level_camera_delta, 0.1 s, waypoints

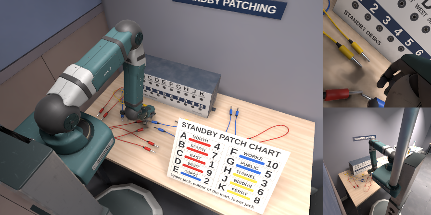R -110 940 720, 2 100 3, 52 -4 85, 14, tips 17 26 106, 18 67 107, 6 43 74. Base. Camera 963, -3 76 65, 100 5 0

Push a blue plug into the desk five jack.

R508489492500500500498t500500500i500500500m500500500 B501500500
